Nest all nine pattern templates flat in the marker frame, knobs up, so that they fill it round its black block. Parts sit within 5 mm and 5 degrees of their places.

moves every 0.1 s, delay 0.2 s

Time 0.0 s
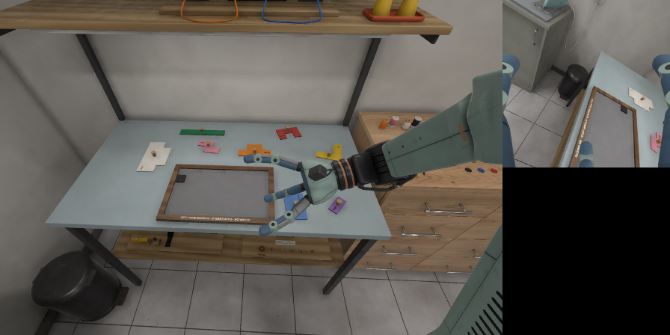C547 R500599319406533493494504600142t500418647i571541647m429541647e547512267

hold
R500502500
R500507500e500507500
R500513500e500514499
R500518499e499520498
R500522499e500521500
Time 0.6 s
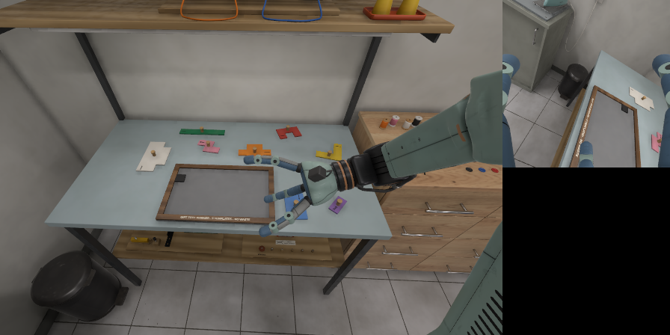C547 R500599319406533493494504600142t500418647i571541647m429541647e547512267

R500525500e500522503
R500524501e500521503
R500522501e500521502
R500520500e499520500
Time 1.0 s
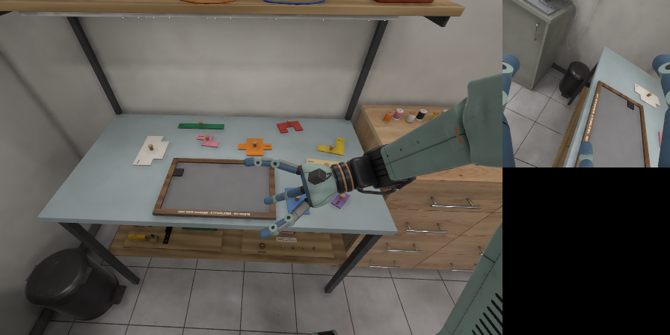C547 R500601318406533493494504600142t500418647i571541647m429541647e547512268

R500519500e499520500
R500520500e499520501
R500521501e499520502
R500521501e499520501
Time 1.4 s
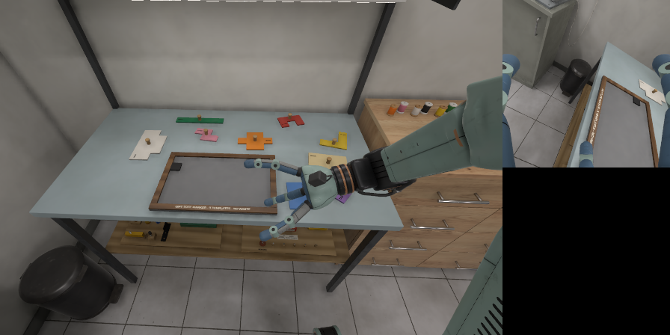C547 R501601317406533493494504600142t500418647i571541647m429541647e547512267

R500521500e499521501
R500520500e498521500
R500520500e498520500
R500519500e498520500
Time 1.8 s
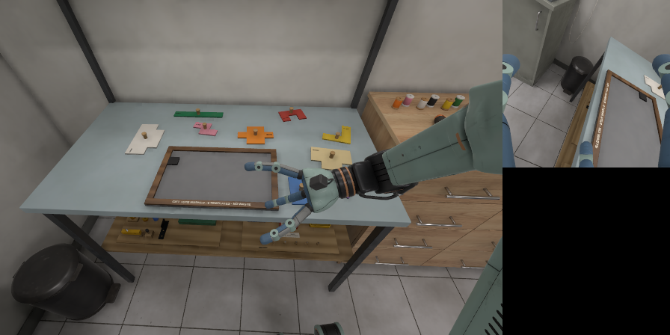C547 R501601316406533493494504600142t500418647i571541647m429541647e547512266

R500518500e498520499
R500515500e497519496
R500510499e497515494
hold
